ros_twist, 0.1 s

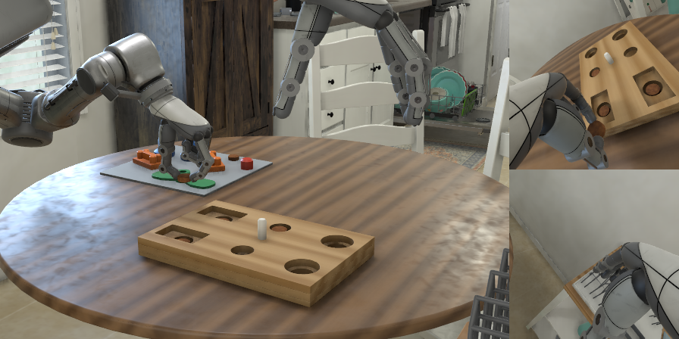R 562 -411 329, -1 0 -100, 87 -50 -1, 104, tips 9 -10 133, 25 112 135, 7 113 135, -11 113 131. L 552 147 88, -1 1 -100, -73 68 1, 11, tips 16 -31 122, 18 -67 123, 7 -49 68, -11 -46 60. Base. Camera 242 -993 470, 34 89 -30, 93 -36 -1

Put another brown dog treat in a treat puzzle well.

right_twist: {linear: {x: 0.000, y: 0.000, z: 0.000}, angular: {x: 0.00, y: 0.00, z: 0.00}}
right_gripper: {position: 0.104}
right_thumb: {thumb_x: 0.000, thumb_y: 0.000, thumb_z: 0.000}
right_index: {index_x: 0.000, index_y: 0.000, index_z: 0.000}
right_middle: {middle_x: 0.000, middle_y: 0.000, middle_z: 0.000}
right_ring: {ring_x: 0.000, ring_y: 0.000, ring_z: 0.000}
left_twist: {linear: {x: 0.033, y: -0.239, z: -0.010}, angular: {x: 0.00, y: 0.00, z: 0.00}}
left_gripper: {position: 0.000}
left_thumb: {thumb_x: 0.000, thumb_y: 0.000, thumb_z: 0.000}
left_index: {index_x: 0.000, index_y: 0.000, index_z: 0.000}
left_middle: {middle_x: 0.000, middle_y: 0.000, middle_z: 0.000}
left_ring: {ring_x: 0.000, ring_y: 0.000, ring_z: 0.000}
cmd_vel: {linear: {x: 0.000, y: 0.000}, angular: {z: 0.00}}
